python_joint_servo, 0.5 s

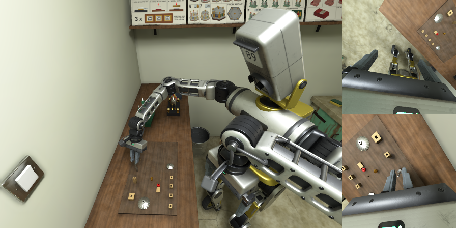R joints 83 56 -101 86 -90 54 -7, 534 -291 106, 27 21 -94, 60 -80 0, 18. L joints 119 40 -91 106 117 -100 69, 379 140 378, 0 0 -100, 0 -100 0, 110. Torso joints 476. Base. Camera 596 275 809, -36 -71 -61, -88 47 -3
right.servo_j([1.451, 0.980, -1.755, 1.505, -1.574, 0.938, -0.130])
right.gripper.move(0.018)
left.servo_j([2.077, 0.692, -1.586, 1.859, 2.037, -1.749, 1.206])
left.gripper.move(0.110)
torso.move(0.476)
base.move(0.000, 0.000, 0.000)

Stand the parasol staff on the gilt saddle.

right.servo_j([1.419, 0.971, -1.761, 1.490, -1.586, 0.903, -0.133])
